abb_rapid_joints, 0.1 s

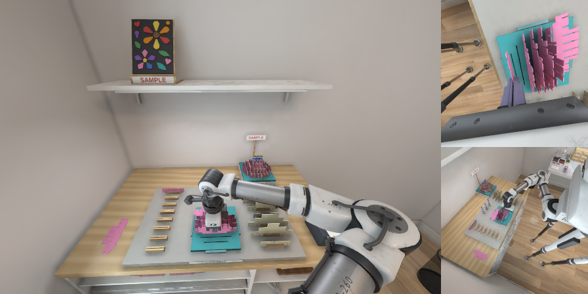R joints 65 99 -88 133 -83 86 -22, 590 6 125, 0 -1 -100, 100 0 0, 1. Torso joints 676. Base. Camera 260 -4 653, 87 -3 -49, -4 -100 0
MoveAbsJ [65.4,98.9,-88.1,133.1,-82.8,86.0,-22.2], vmax, fine, tool0;
g_MoveTo 0.7;
Set_torso [675.5];
Set_base [0.0,0.0,0.0];

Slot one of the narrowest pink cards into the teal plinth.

MoveAbsJ [64.5,96.7,-94.1,133.4,-88.6,83.5,-21.1], vmax, fine, tool0;
g_MoveTo 0.0;
